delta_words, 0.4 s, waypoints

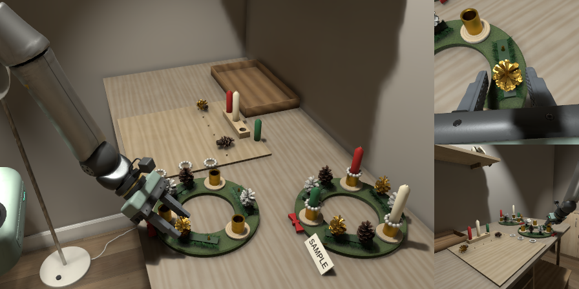R -91 624 590, 73 65 -22, -29 0 -96, 47. Camera 1572, -1 57 82, 100 1 0

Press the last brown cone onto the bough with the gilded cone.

R left 12 up 57 away 22 ccw 2 open 3
